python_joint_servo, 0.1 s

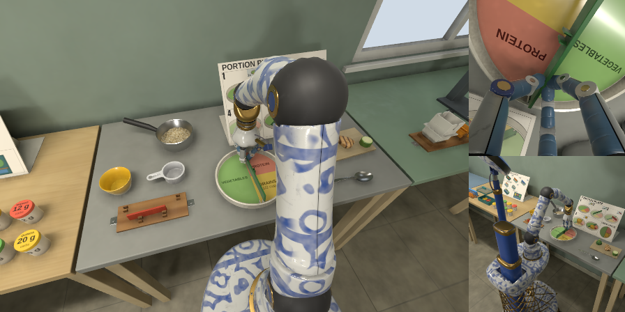R joints 7 22 3 107 -3 52 -91, 488 -35 42, -3 -1 -100, 2 100 -1, 0, tips 0 -11 146, 5 4 145, -5 5 146. Torso joints 461. Base. Head -15 49. Camera 15 131 632, 63 -17 -76, -26 -97 0
arm.servo_j([0.122, 0.391, 0.059, 1.861, -0.045, 0.916, -1.593])
arm.gripper.move(0.000)
arm.move_thumb(0.000, -0.011, 0.146)
arm.move_index(0.005, 0.004, 0.145)
arm.move_middle(-0.005, 0.005, 0.146)
torso.move(0.461)
base.move(0.000, 0.000, 0.000)
head.move(-0.260, 0.861)

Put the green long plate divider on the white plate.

arm.servo_j([0.124, 0.393, 0.059, 1.864, -0.045, 0.911, -1.596])
arm.gripper.move(0.004)
arm.move_thumb(0.000, -0.001, 0.141)
arm.move_index(-0.007, -0.003, 0.138)
arm.move_middle(0.007, -0.003, 0.138)
